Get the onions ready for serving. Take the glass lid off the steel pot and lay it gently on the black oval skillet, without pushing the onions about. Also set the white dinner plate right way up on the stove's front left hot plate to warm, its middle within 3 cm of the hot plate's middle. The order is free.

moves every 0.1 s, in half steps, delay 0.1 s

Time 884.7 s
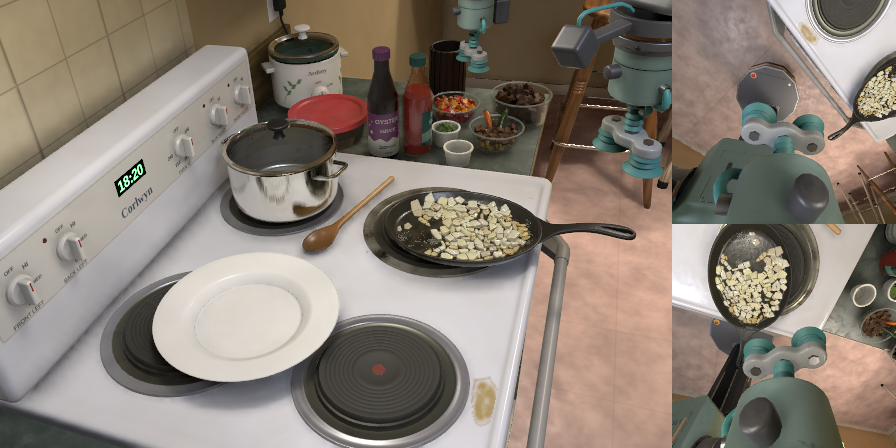C536 R547599490500600500477500597040e600532440 L560578377499600500478500597040e629532350

hold
R489502502
R474504504500504502500
R451506509499508504500
R427510513501512504500
R408514515501516506500
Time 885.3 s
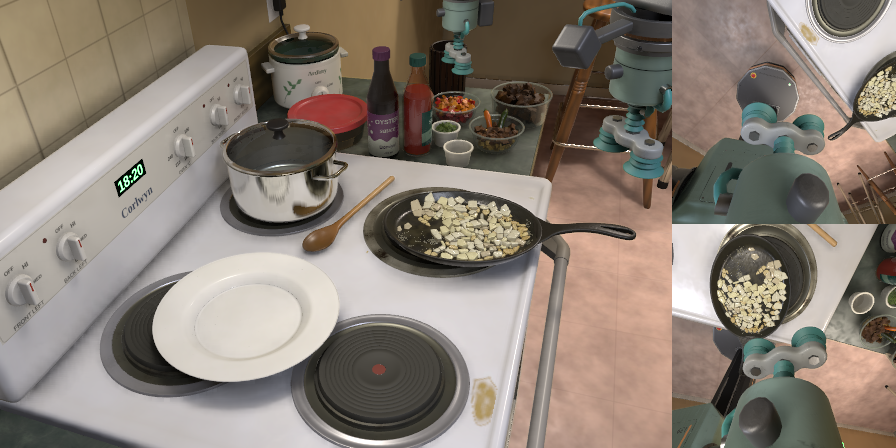C536 R539600491499600500481500598040e597532444 L561578377499600500478500597040e629532350

R397514516500520510500
R395514518501524513500
R395514516501526513500
R395514516501528513500 L500500498
R393514517501528513500
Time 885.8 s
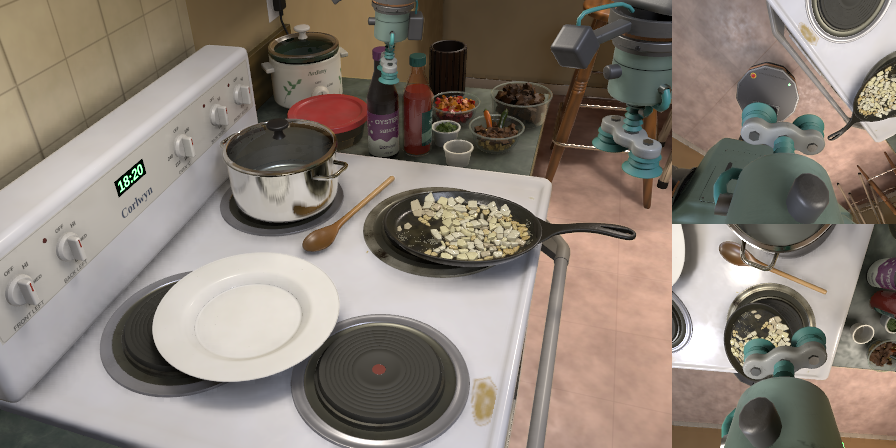C536 R511604496491600501502499600040e586540460 L560578377499600500478500597040e629532350

R395524518501526513500
R399536517501524513500
R412552514501522513500
R427570511500518510500
R448574510500514508500
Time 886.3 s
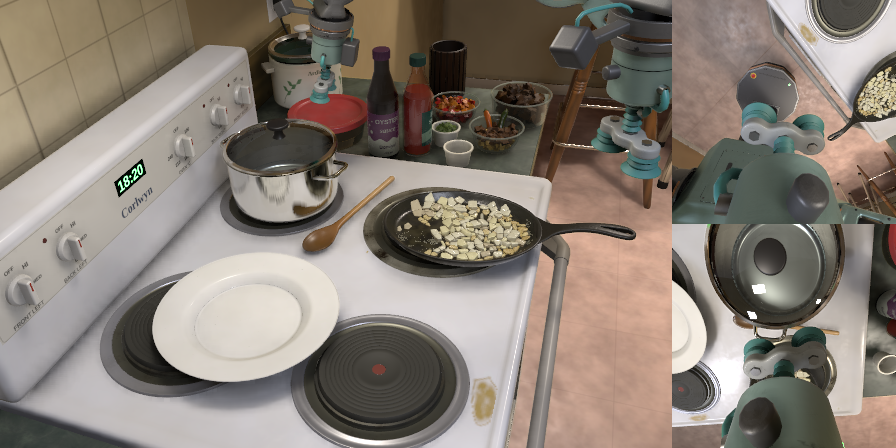C536 R486614500483598505524499597040e572559473 L560578377499600500478500598040e629532350

R469570507
R483554502
R492536500
R498520500
R500508500
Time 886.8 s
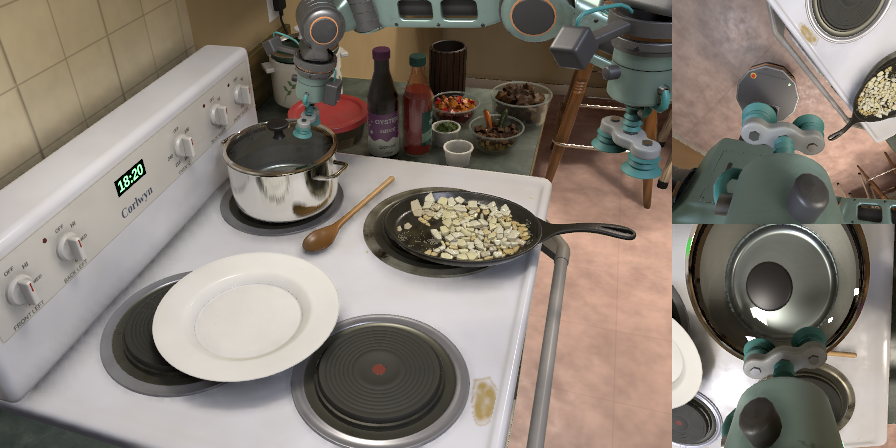C536 R479629502480598506529500596040e565571475 L560578377499600500478500598040e629532350

hold
hold
R500500500500500500460
R500502502
R499506504
R499508504
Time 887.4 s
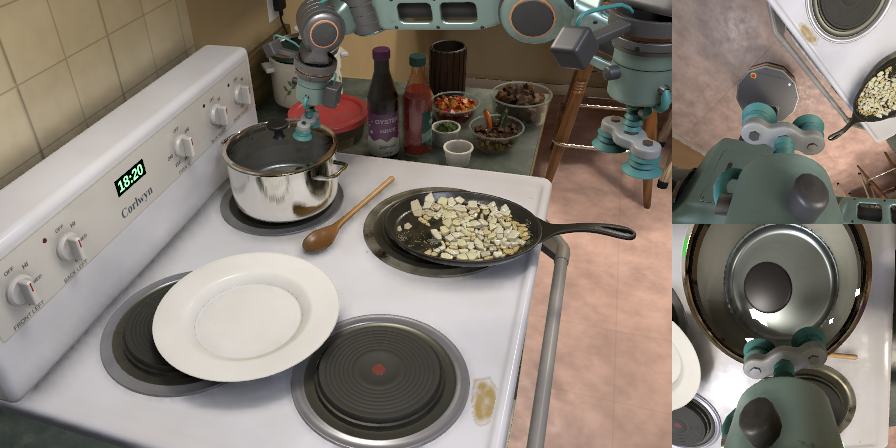C536 R479630502480598506529500596000e565571475 L560578377499600500478500597040e629532350

R499508504
R497510503
R498510501
R498510501
R500510500
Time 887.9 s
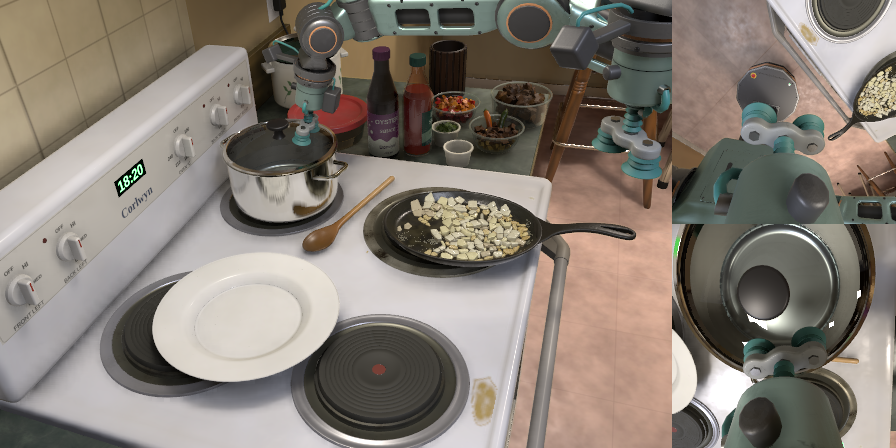C536 R478633503480598506529500596000e565573476 L560578377499600500478500597040e629532350

R500510500
R498510500
R498510501
R498510501
R498512500
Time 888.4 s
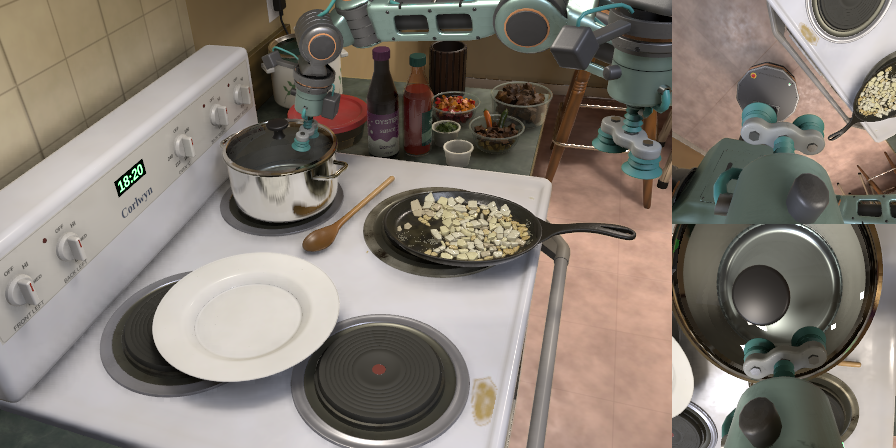C536 R478635503480598506529500596000e564575476 L560578377499600500478500597040e629532350

R500500500
hold
hold
hold
hold
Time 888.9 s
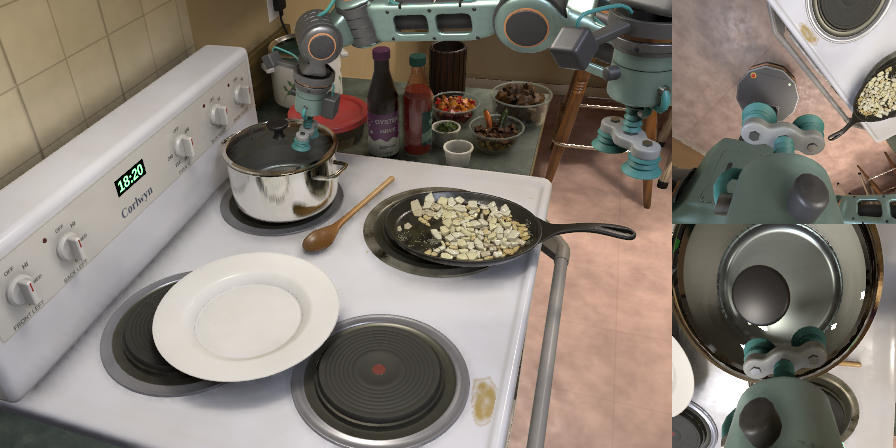C536 R478635503480598505529501596000e564575476 L560578377499600500478500597040e629532350

hold
R500484500
R502468499
R517452490502500500500
R538446478
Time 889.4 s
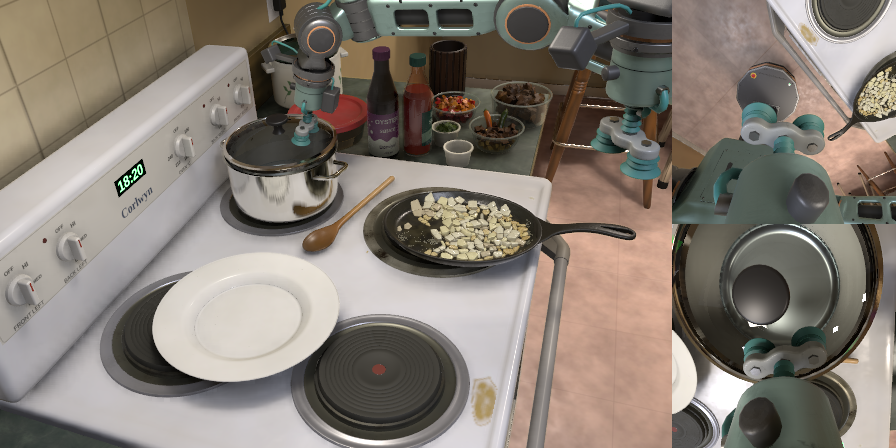C536 R479631503481598506529500596000e564574476 L560578377499600500478500597040e629532350

R566462467
R587484457
R595496455501502502500
R595500455
R595502455
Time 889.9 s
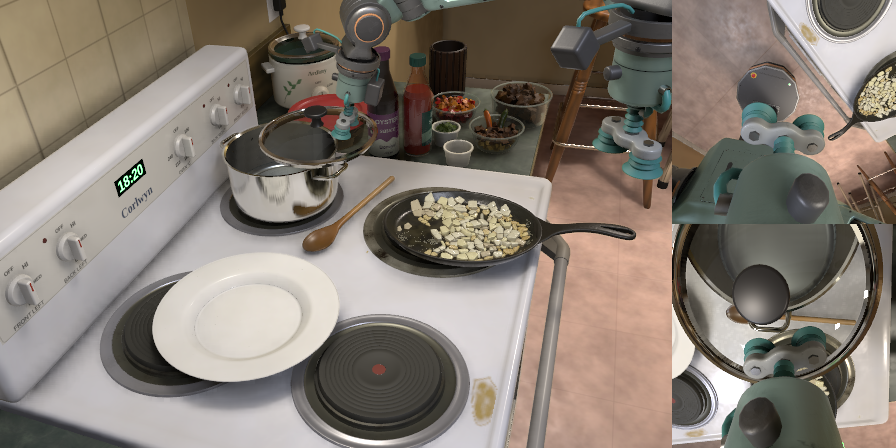C536 R499626492479598507529500596000e574552458 L560578377499600500478500597040e629532350

R595500455
R595500455
R593502455502500500500
R594508453e551478426
R591516454e548484429
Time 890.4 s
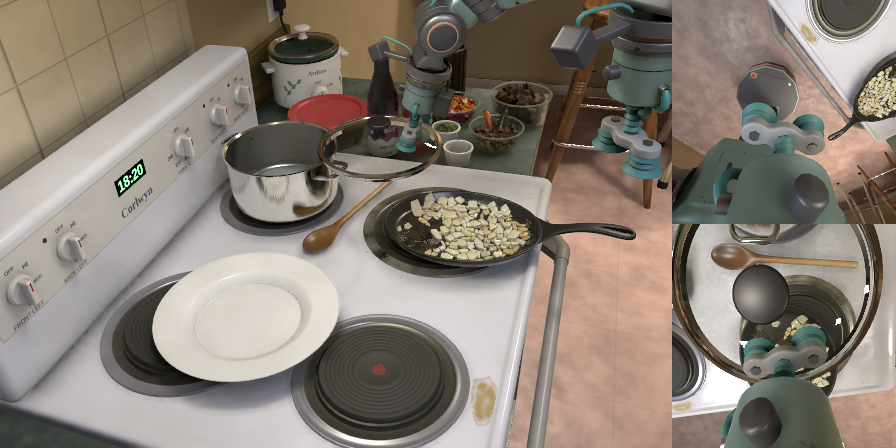C536 R524627480479597508530499596000e589539438 L560578377499600500478500597040e629532350

R587530457500498502500e537492439
R582548460e527500447
R570560467e517500471
R560568473e508498494
R546562478e501494513
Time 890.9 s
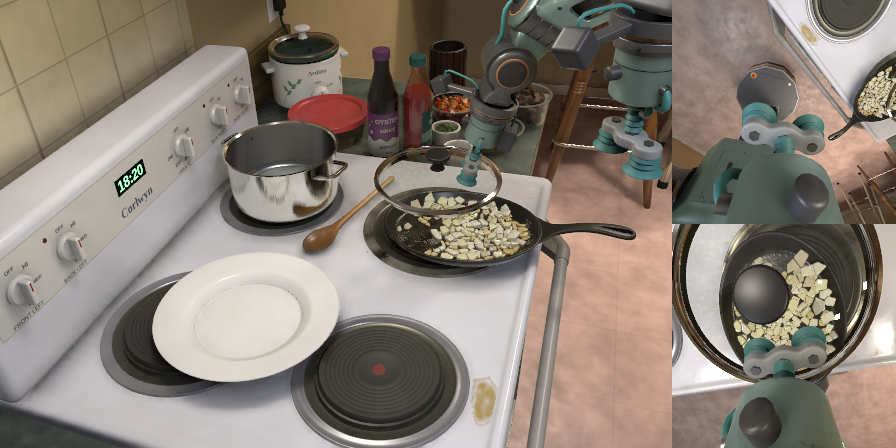C536 R546639470478597507529499596000e597538423 L560578377499600500478500597040e629532350

R535552484502500500500e494496515
R525536490e492502506
R516522492
R507510496
R502500499
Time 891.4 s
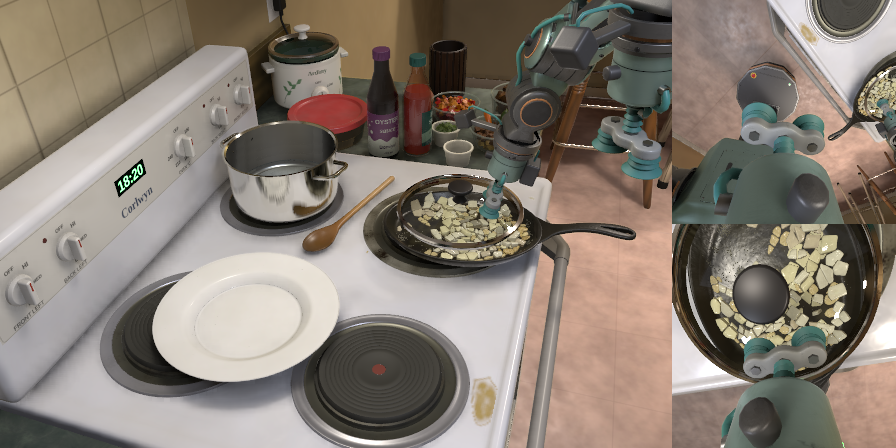C536 R553650466478597508529499596000e596538425 L560578377499600500478500597040e629532350

hold
hold
hold
R502502500498500501500
R506506501497500503500
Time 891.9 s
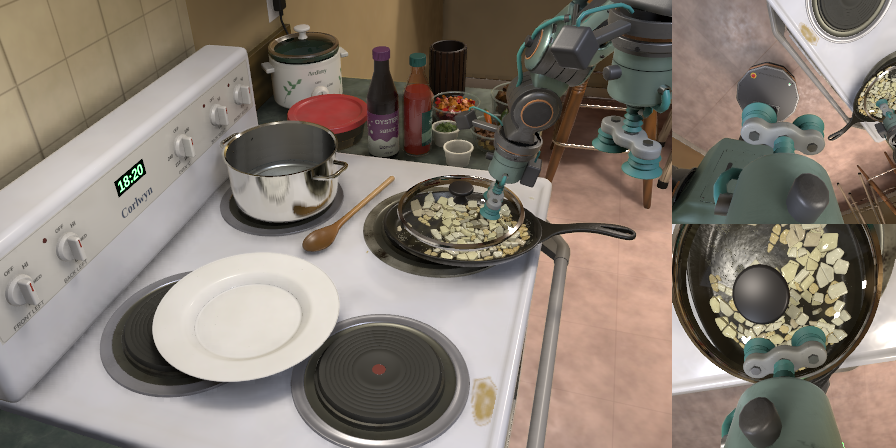C536 R554650466478597508529499596000e596538425 L560578377499600500478500597040e629532350

R508508502497500503500
R506508501498500501500
R502506500
R500506500500500502500
R500506500
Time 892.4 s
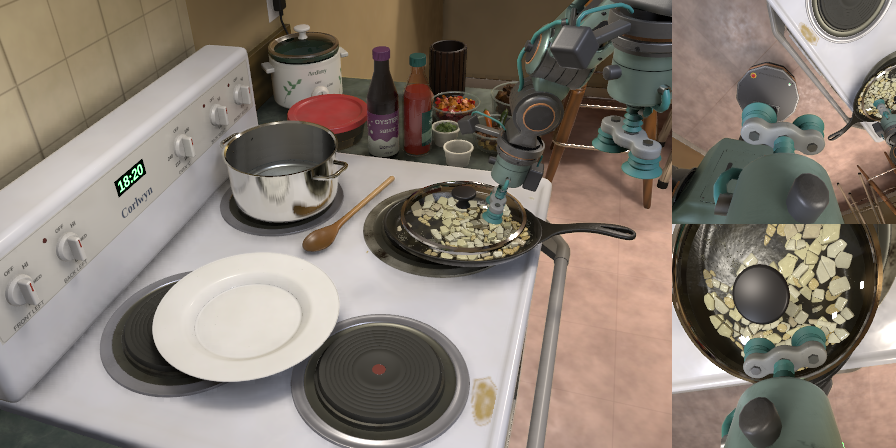C536 R555653466478597505529502596000e594538428 L560578377499600500478500597040e629532350

R500506500
R500506500
R500506500
R500504500
R502504500
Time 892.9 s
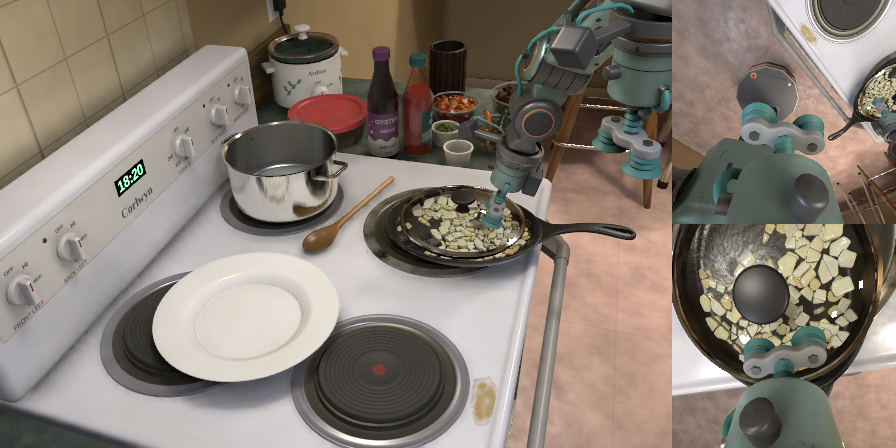C536 R555655466477597505529502596000e592540428 L560578377499600500478500597040e629532350

R502506500
R500498500
hold
hold
hold
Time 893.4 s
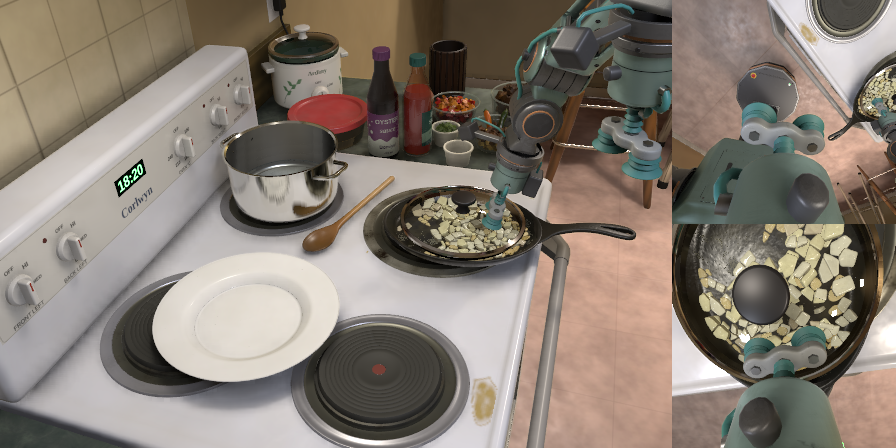C536 R555655466477597505529502596000e591540428 L560578377499600500478500597040e629532350

hold
hold
hold
hold
hold
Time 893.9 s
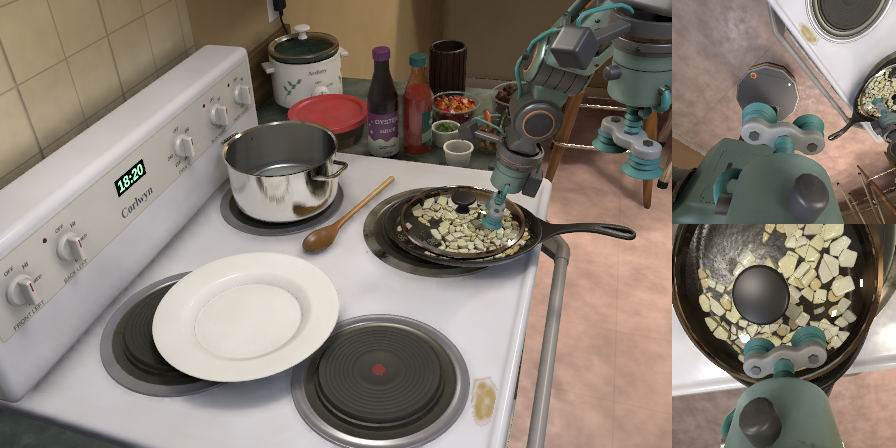C536 R555655466477597505529502596000e591540428 L560578377499600500478500597040e629532350

hold
hold
hold
R500500500500500500530
hold
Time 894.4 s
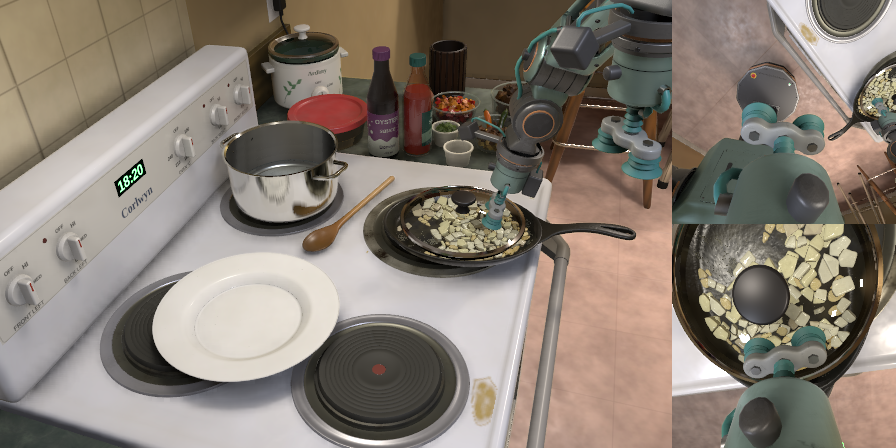C536 R555655466477597505529502596000e591540428 L560578377499600500478500597040e629532350

hold
hold
hold
hold
R500492498
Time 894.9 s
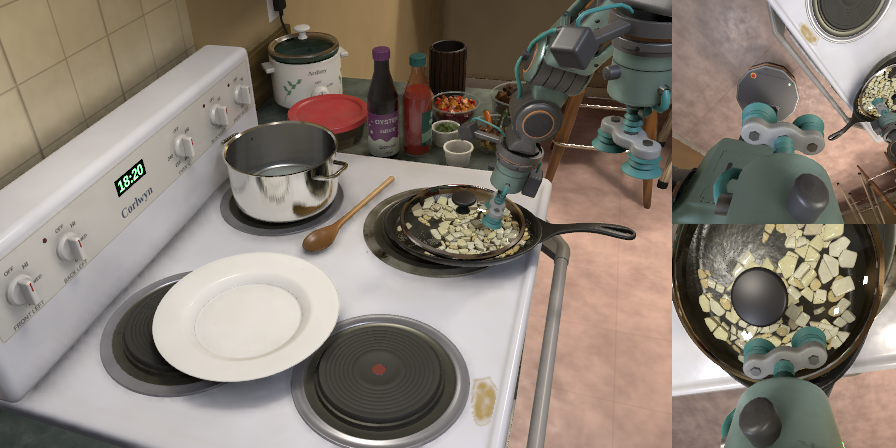C536 R555655466477597505529502596040e591540428 L560578377499600500478500597040e629532350

R500476500
R497456497
R487438493
R463444481500496498500
R434468467499492498500
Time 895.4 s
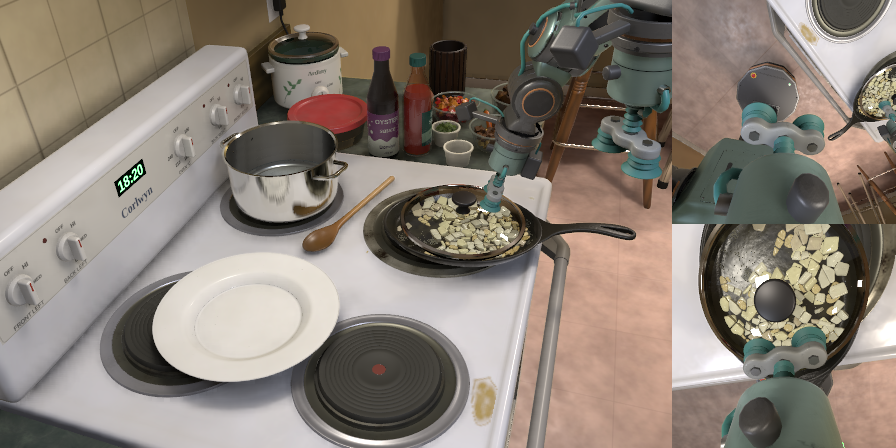C536 R552645465477597505529502596040e599535427 L560578377499600500478500597040e629532350

R411492458499490496500
R404502454499486496500
R405504452499484496500
R408502453501484496500
R410500454501482496500e454536501
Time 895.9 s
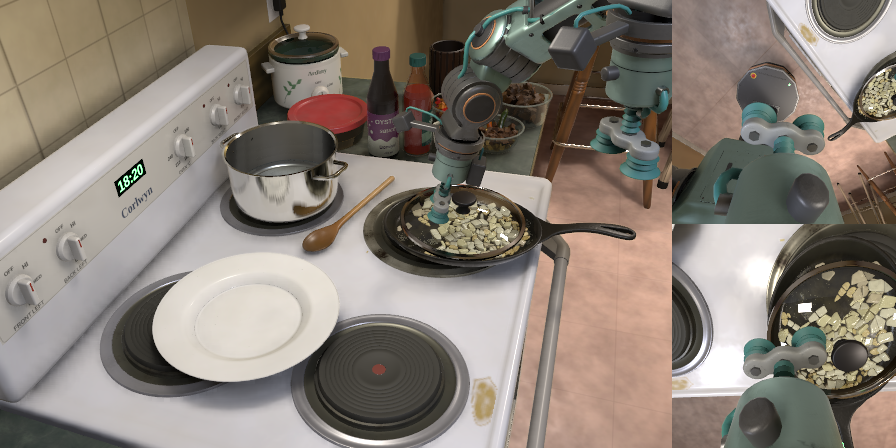C536 R528643454481598502517501599040e593540426 L560578377499600500478500597040e629532350

R408500453499482496500e451538507
R406504455499482496500
R408504455499482496500
R408502455499480498500
R408502455499482498500
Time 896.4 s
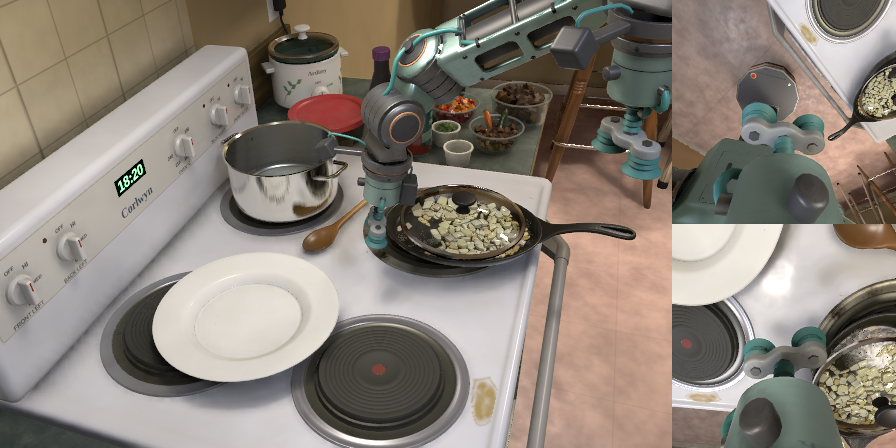C536 R503643441486599500500500600040e579551429 L560578377499600500478500597040e629532350

R408504453499484498500
R408508453500486498500
R412518456500488498500
R417534459499490498500
R433546469498494500500
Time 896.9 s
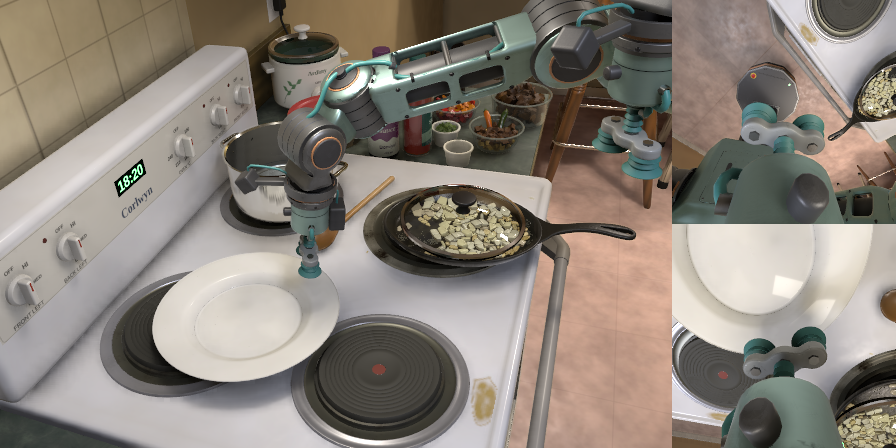C536 R479646429490599498486500599040e563571437 L560578377499600500478500597040e629532350

R455552481
R475546486
R486534490
R493520496
R498508500
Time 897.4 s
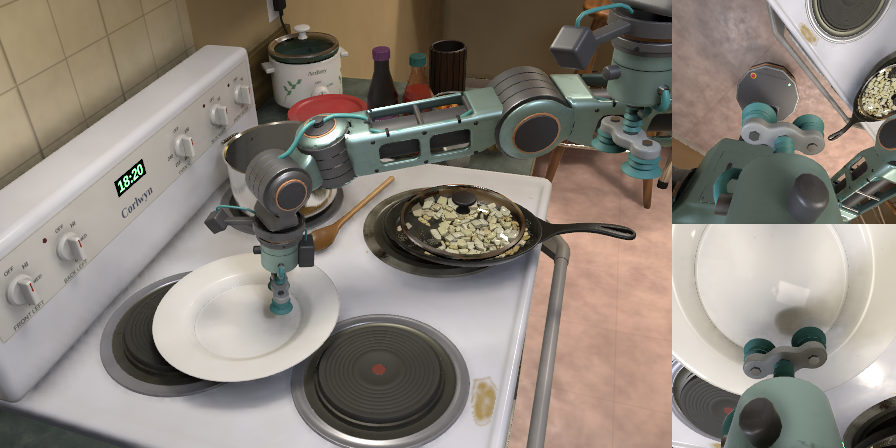C536 R470657425490599497485501599040e555597441 L560578377499600500478500598040e629532350

hold
hold
hold
hold
R500500500500500500460
R498504500
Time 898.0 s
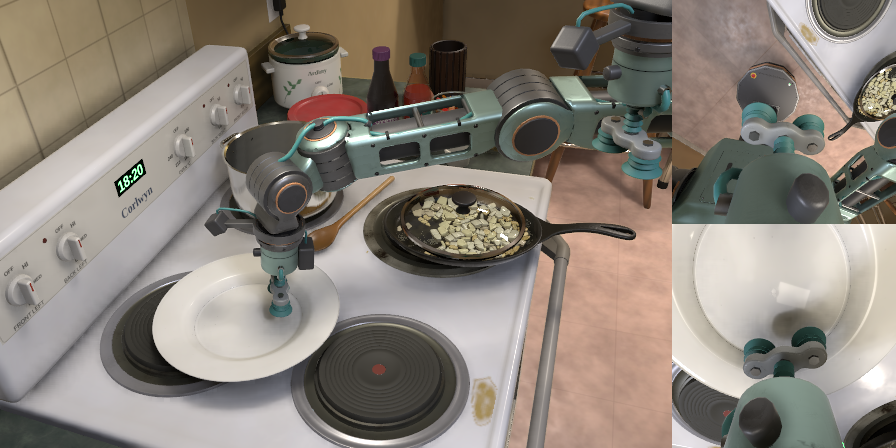C536 R470658425490599497485501599040e555598441 L560578377499600500478500597040e629532350

R498508500502498500500
R499512498
R500512498
R500512500
R500510500
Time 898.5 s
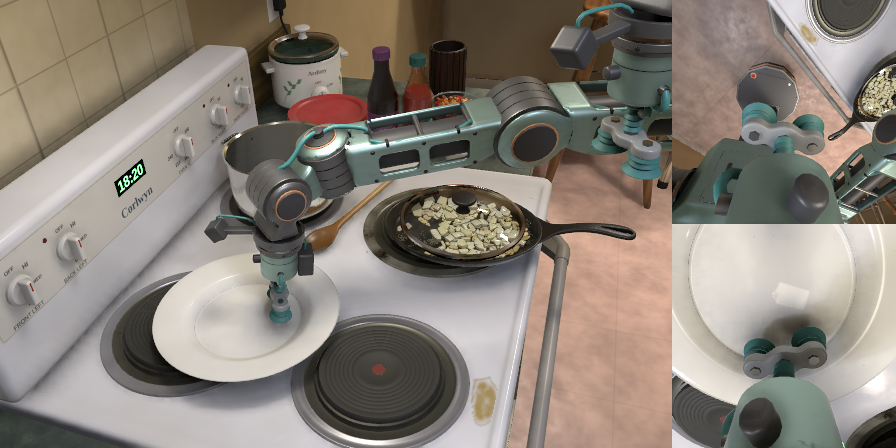C536 R469660424490599498484500599000e555600441 L560578377499600500478500597040e629532350

R500510500
R500510500
R500510500
R500510500
R500510500
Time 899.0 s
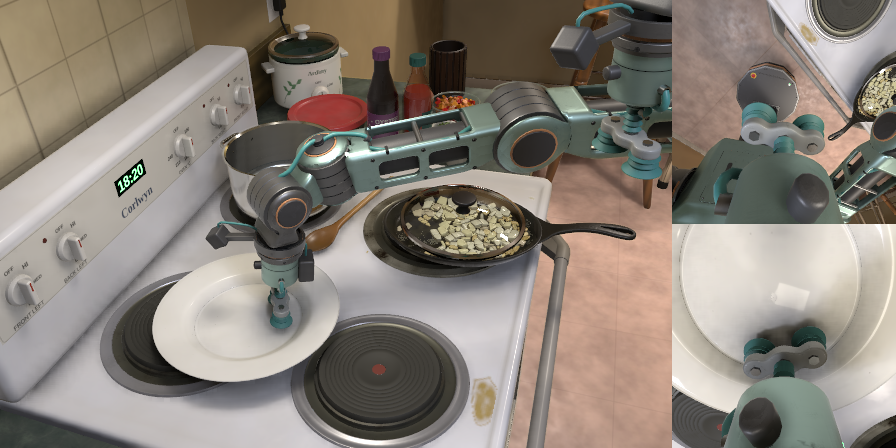C536 R469663424489599498484500599000e554602441 L560578377499600500478500597040e629532350

R500512500
R500510500
R500508498500500500500
R500508498
R500500500
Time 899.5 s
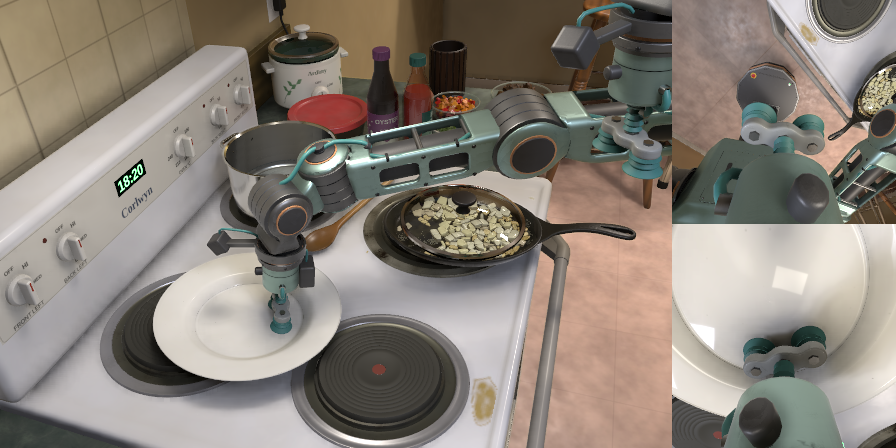C536 R469665424489599498484500599000e554604441 L560578377499600500478500598040e629532350

hold
hold
hold
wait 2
R500484500
R507466498
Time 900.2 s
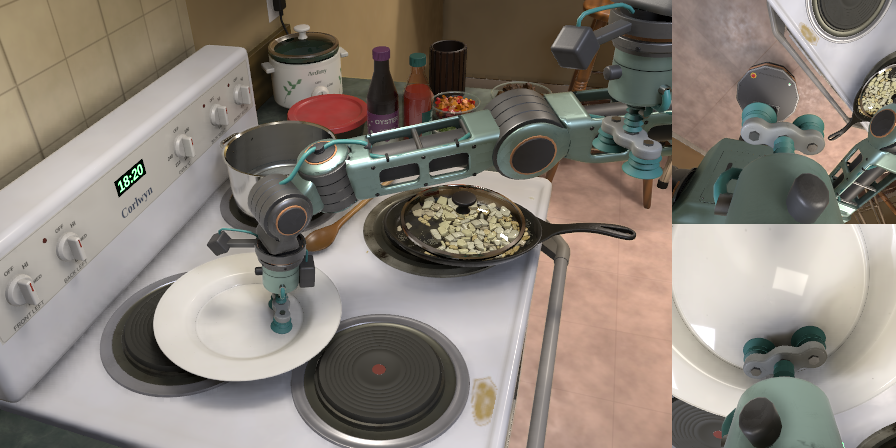C536 R469665424490599498484500599000e554605441 L560578377499600500478500597040e629532350

R525450483
R553446470
R578460459499500504500
R592480450
R595492449
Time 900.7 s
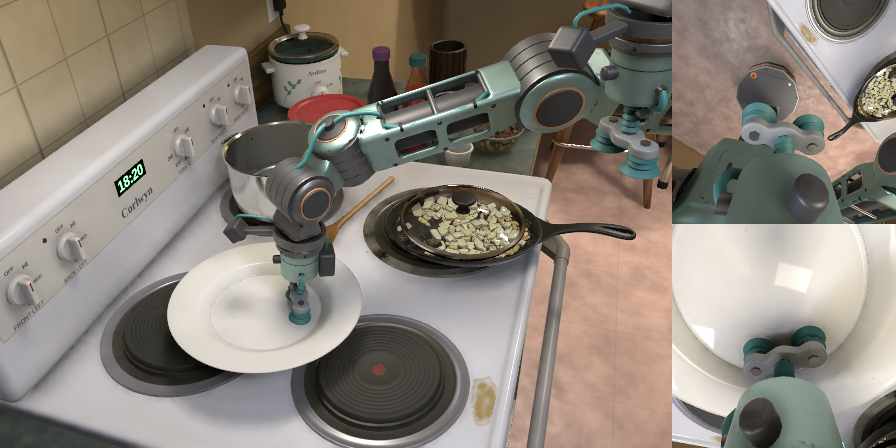C536 R480657419490599498484501599000e560581432 L560578377499600500478500597040e629532350

R595496449500500502500
R595498449
R592498450e562448447
R578504457501500502500e546456470
R562512466e532468487
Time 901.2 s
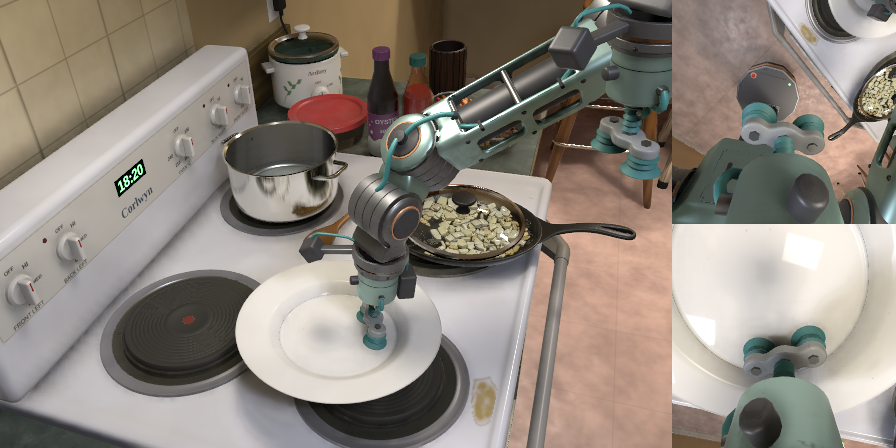C536 R505657405489599497484501599000e577562414 L560578377500600500478500598040e629532350

R541516477e517482496
R524514485e506492499
R512504493
hold
hold
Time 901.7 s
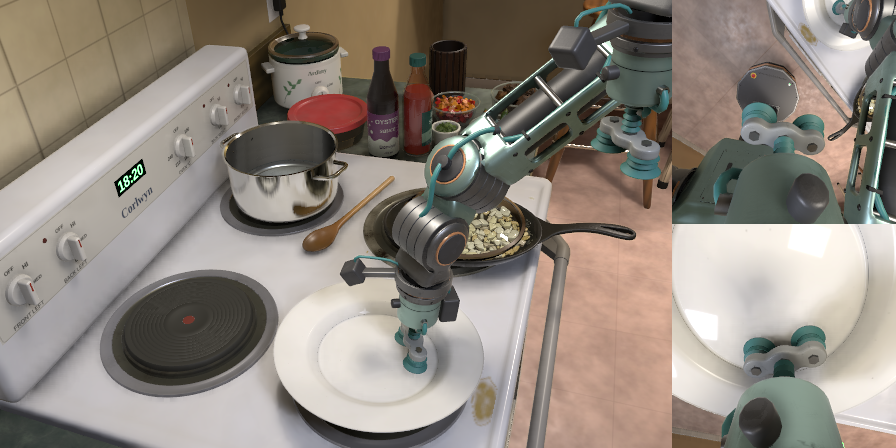C536 R516661399489599498484500599000e581558412 L560578377499600500478500597040e629532350

hold
hold
R500502500498500500500
R500506500499500496500e484508515
R500506500499500494500e484508517
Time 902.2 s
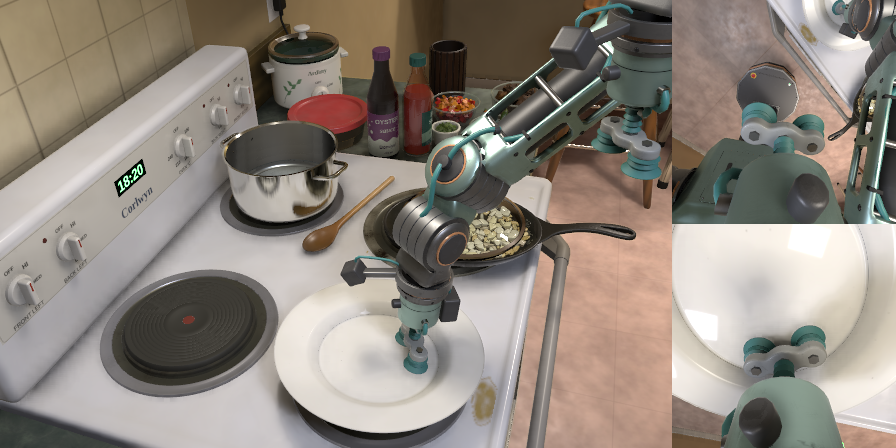C536 R516661399490599498484501599000e581558413 L560578377499600500478500597040e629532350

R500506500e489504512
R500506500e493504504
R502506499
R502504499
R502502500
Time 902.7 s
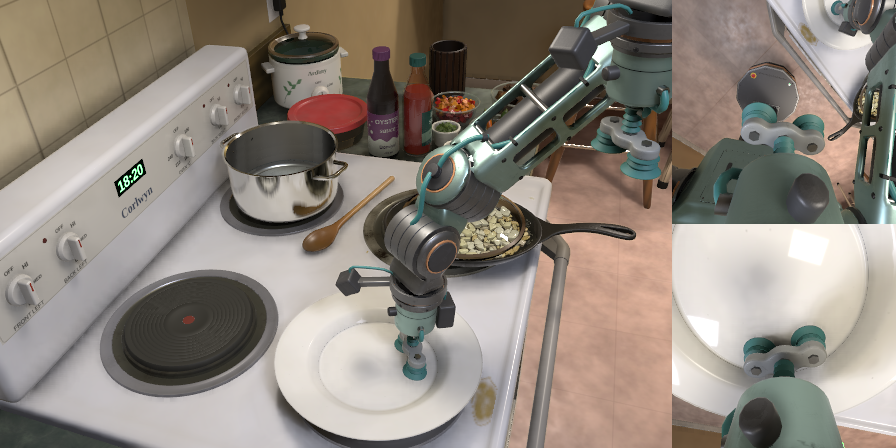C536 R515664399494600498484501599000e578560415 L560578377499600500478500597040e629532350

R500502500
R500504500
R500496500
hold
hold
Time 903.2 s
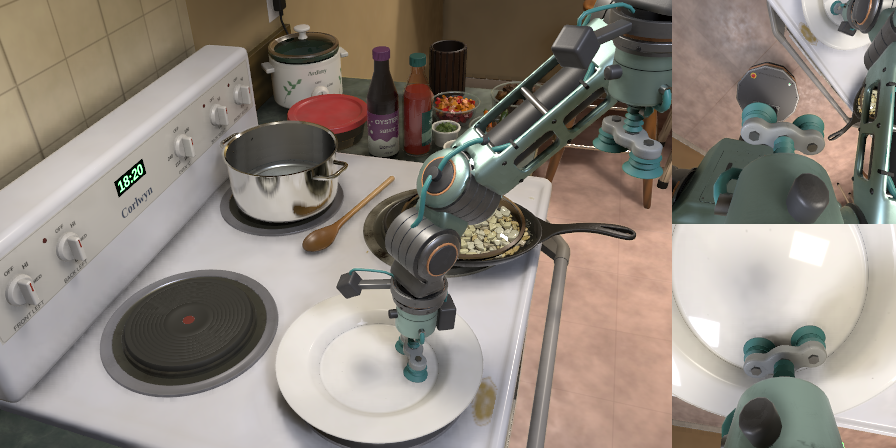C536 R516665399494600498484501599000e577560415 L560578377499600500478500597040e629532350

hold
hold
hold
R500500500500500500530
hold
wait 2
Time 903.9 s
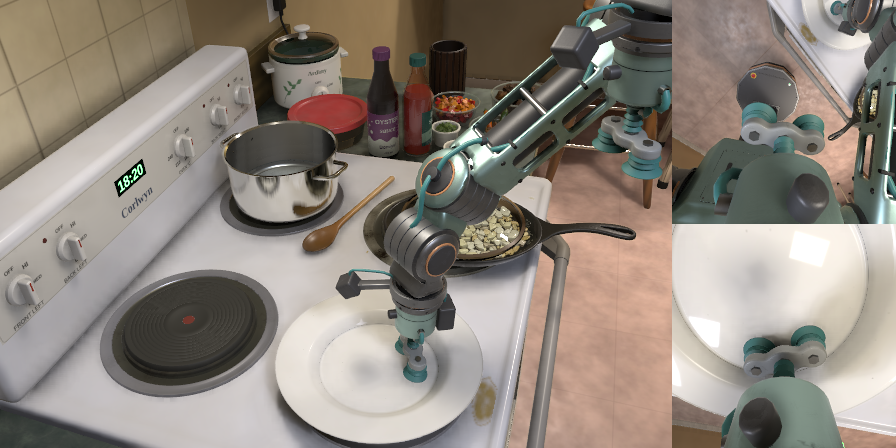C536 R515665399495600498484501599000e577561415 L560578377499600500478500597040e629532350

hold
hold
R502494500
R500478500
R502458500
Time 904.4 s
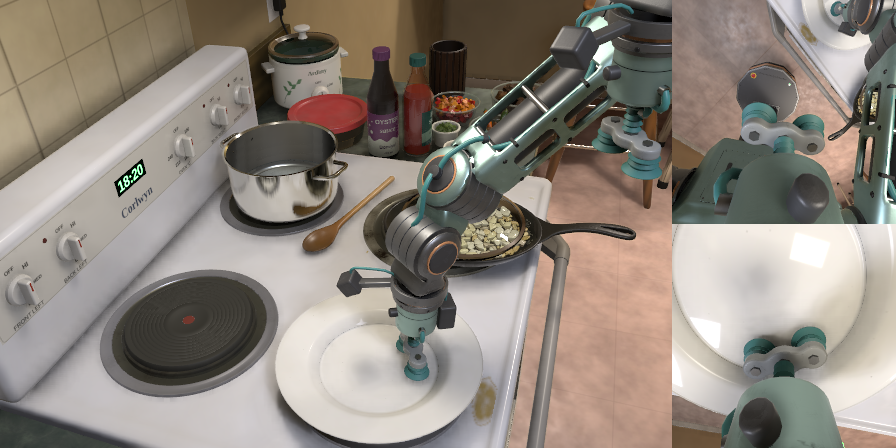C536 R516664399494600498484501599040e578560415 L560578377499600500478500597040e629532350

R512436503
R523420508
R543418519
R556426524e557432528
R556440524e555442530
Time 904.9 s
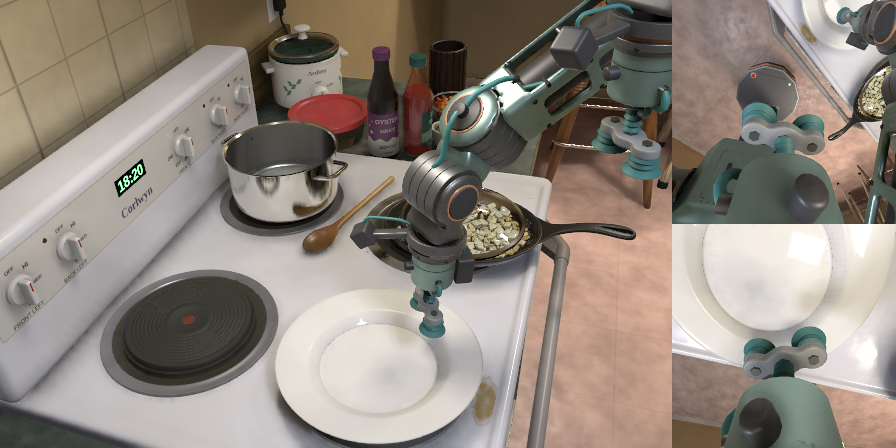C536 R522645402493600498484501599040e587548418 L560578377499600500478500597040e629532350

R547456520e547458520
R532470514
R519482507
R510492502
hold
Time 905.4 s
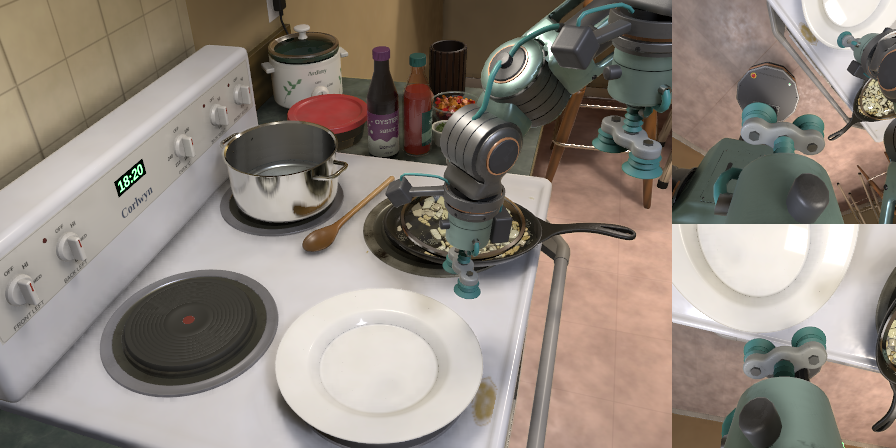C536 R532636406494600498484501599040e598537423 L560578377499600500478500598040e629532350

hold
hold
hold
hold
hold
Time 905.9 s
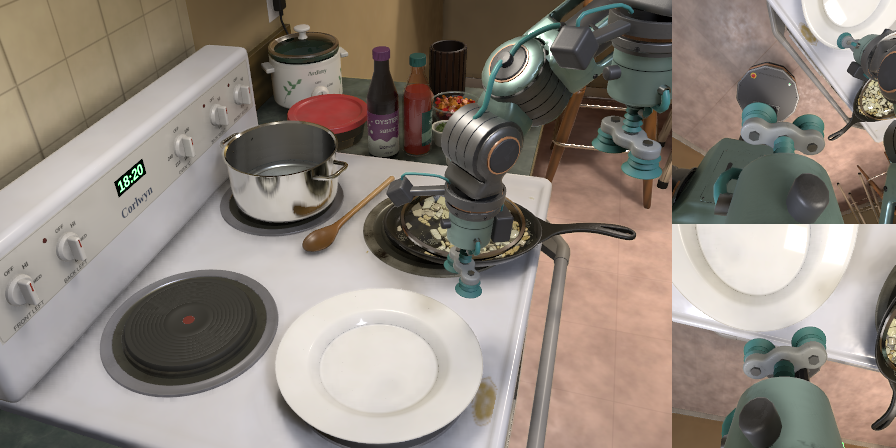C536 R532636406494600498484501599040e599537423 L560578377499600500478500597040e629532350

hold
hold
hold
hold
hold
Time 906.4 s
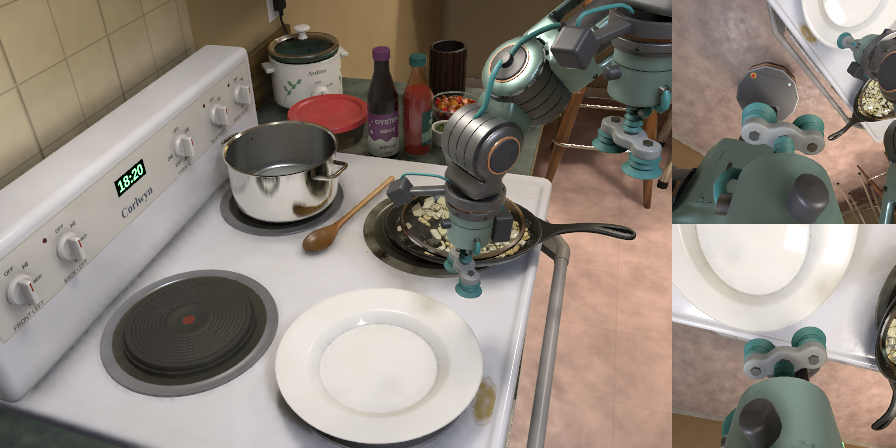C536 R532636406494600498484501599040e599537423 L560578377499600500478500597040e629532350

done
